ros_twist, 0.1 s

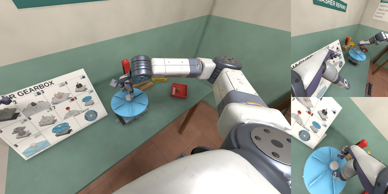R 515 -144 183, 0 0 -100, 98 18 0, 53, tips 16 13 124, 24 81 125, 6 80 125, -10 41 63, -22 40 57. L 479 279 328, -32 -66 -68, -87 49 -7, 96, tips 15 12 123, 21 -104 125, 4 -106 125, -13 -107 122, -28 -104 102. Base. Head -28 48. Camera 119 -37 596, 59 -31 -74, -47 -88 0

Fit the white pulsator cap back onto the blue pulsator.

right_twist: {linear: {x: -0.025, y: -0.090, z: 0.151}, angular: {x: 0.00, y: 0.00, z: -0.13}}
right_gripper: {position: 0.064}
right_thumb: {thumb_x: -0.005, thumb_y: -0.051, thumb_z: 0.000}
right_index: {index_x: 0.000, index_y: 0.051, index_z: 0.000}
right_middle: {middle_x: 0.000, middle_y: 0.051, middle_z: 0.000}
right_ring: {ring_x: 0.000, ring_y: 0.000, ring_z: 0.000}
right_little: {little_x: 0.000, little_y: 0.000, little_z: 0.000}
left_twist: {linear: {x: 0.000, y: 0.000, z: 0.000}, angular: {x: 0.00, y: 0.00, z: 0.00}}
left_gripper: {position: 0.096}
left_thumb: {thumb_x: 0.000, thumb_y: 0.000, thumb_z: 0.000}
left_index: {index_x: 0.000, index_y: 0.000, index_z: 0.000}
left_middle: {middle_x: 0.000, middle_y: 0.000, middle_z: 0.000}
left_ring: {ring_x: 0.000, ring_y: 0.000, ring_z: 0.000}
left_little: {little_x: 0.000, little_y: 0.000, little_z: 0.000}
cmd_vel: {linear: {x: 0.000, y: 0.000}, angular: {z: 0.00}}
head: {pan: 0.00, tilt: 0.00}
